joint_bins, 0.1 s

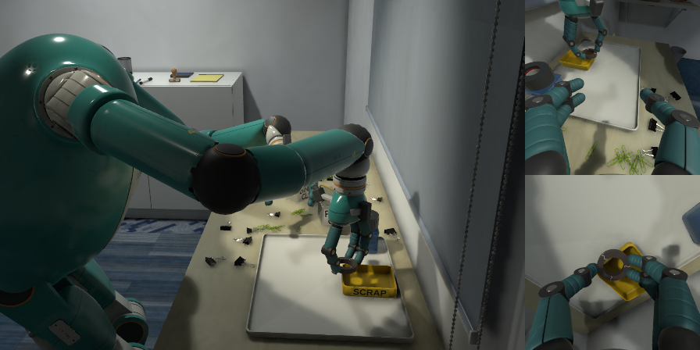R joints 67 74 -46 96 81 -88 7, 508 -352 57, -1 0 -100, 87 49 -1, 39, tips 0 -28 145, 12 29 146, -12 28 146. L joints 62 18 -30 87 85 -68 37, 467 -143 107, -15 -89 -44, -99 17 1, 79, tips 0 48 145, 12 -48 147, -12 -48 146. Torso joints 412. Base. Camera 129 -1133 558, 25 90 -35, 96 -27 -2

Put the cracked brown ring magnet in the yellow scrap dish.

133 124 124 116 128 129 131 49 128 128 128 128 128 128 128 128 128 128 128 128 128 128 128 128 160 128 128 128 128 128 128 128 128 128 128 128 128 128
